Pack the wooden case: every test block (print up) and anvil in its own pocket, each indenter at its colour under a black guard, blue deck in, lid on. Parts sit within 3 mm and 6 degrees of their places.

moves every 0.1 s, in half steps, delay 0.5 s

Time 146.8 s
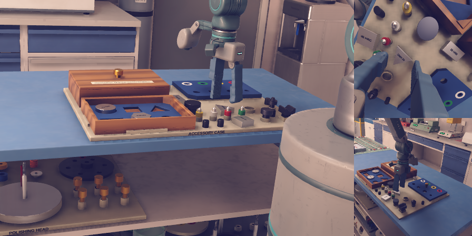C520 R535604592499600500433500575057e563464540

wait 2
R501500499
R501506499
R503518497500498500500
R503526497
R504520496
R504508496
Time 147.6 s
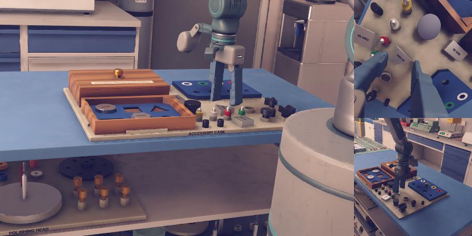C520 R536606592500600500433500575057e562465541

hold
hold
hold
R501498499500500500478
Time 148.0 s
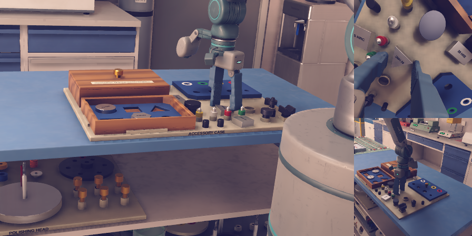C520 R536610592500600500433500574057e561467543

hold
hold
hold
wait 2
R501496499
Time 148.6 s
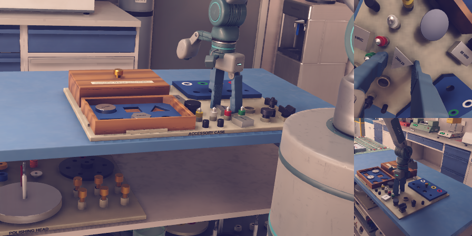C520 R536611592500600500433500574057e561468544

R501490499
R500480497
R495464493500492500500
R485452489500482500500
